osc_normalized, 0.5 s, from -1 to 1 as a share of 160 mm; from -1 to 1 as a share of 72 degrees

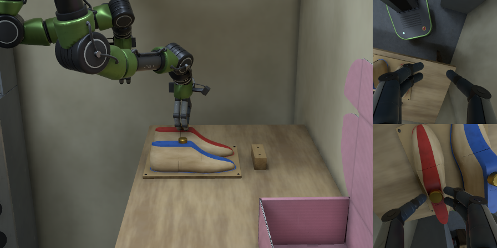R 487 17 110, 0 -1 -100, -59 -80 0, 33, tips 0 -25 145, 12 25 147, -12 25 146. L 362 236 225, -1 -1 -100, 28 96 -1, 44, tips 0 31 146, 12 -30 146, -12 -30 147. Base. Camera -95 -1433 669, 35 87 -34, 92 -38 -2

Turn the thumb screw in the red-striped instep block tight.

[-0.006, -0.006, 0.037, 0.000, 0.001, 0.160, 0.41, 0.000, -0.006, 0.001, 0.000, 0.000, 0.000, 0.000, 0.000, 0.000, 0.000, 0.000, 0.000, 0.000, 0.000, 0.000, 0.29, 0.000, 0.000, 0.000, 0.000, 0.000, 0.000, 0.000, 0.000, 0.000, 0.000, 0.000, 0.000]
